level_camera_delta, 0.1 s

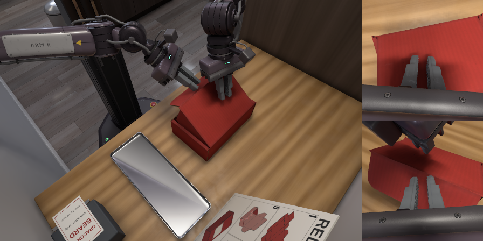R 18 483 444, 74 64 -21, -27 0 -96, 13. L 104 496 416, 15 96 -25, -87 0 -49, 13. Base. Camera 1448, -3 84 55, 100 4 0

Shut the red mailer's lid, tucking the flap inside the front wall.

R501500501500500500499 L496509502499500500500 B500500500
